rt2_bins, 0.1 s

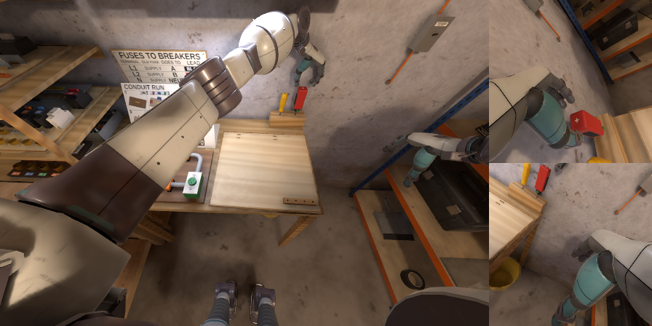R 499 -485 1062, 0 0 -100, 100 1 0, 119, tips 21 -14 152, 30 130 154, 6 130 155. L 907 -204 1116, 9 4 -99, -30 95 1, 60, tips 21 -18 153, 34 -98 155, 9 -97 155. Base. Head 6 54. Camera 127 7 1518, 58 6 -81, 10 -100 0

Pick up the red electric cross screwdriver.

0 128 128 128 128 128 128 0 128 128 128 128 128 128 128 128 128 128 127 120 126 127 129 127 128 128 128 128 128 128 128 128 128 128 128 128 128 128
